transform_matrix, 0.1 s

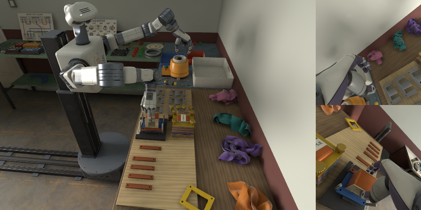R 466 -241 117, -2 -1 -100, 0 -100 1, 50, tips 15 15 124, 24 79 126, 7 79 126, -10 43 56, -22 41 51. L 618 100 346, 0 0 -100, -100 0 0, 42, tips 15 -18 124, 24 -75 125, 6 -75 125, -10 -40 66, -22 -39 60. Base. Camera 590 -1033 807, -9 79 -61, 99 10 -2
right matrix: 1.000 0.002 -0.015 0.466 0.002 -1.000 -0.006 -0.241 -0.015 0.006 -1.000 0.117; gripper: 0.050; thumb: 0.015 0.015 0.124; index: 0.024 0.079 0.126; middle: 0.007 0.079 0.126; ring: -0.010 0.043 0.056; little: -0.022 0.041 0.051
left matrix: 0.001 -1.000 -0.002 0.618 -1.000 -0.001 0.000 0.100 0.000 0.002 -1.000 0.346; gripper: 0.042; thumb: 0.015 -0.018 0.124; index: 0.024 -0.075 0.125; middle: 0.006 -0.075 0.125; ring: -0.010 -0.040 0.066; little: -0.022 -0.039 0.060
base: 0.000 0.000 0.000

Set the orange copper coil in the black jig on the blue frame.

right matrix: 1.000 0.003 -0.015 0.465 0.003 -1.000 -0.007 -0.240 -0.015 0.007 -1.000 0.115; gripper: 0.035; thumb: 0.017 0.053 0.113; index: 0.023 0.059 0.122; middle: 0.005 0.060 0.120; ring: -0.010 0.043 0.055; little: -0.021 0.041 0.052
left matrix: 0.001 -1.000 -0.001 0.617 -1.000 -0.001 0.000 0.100 0.000 0.001 -1.000 0.346; middle: 0.007 -0.075 0.125; ring: -0.010 -0.039 0.066; little: -0.021 -0.039 0.060
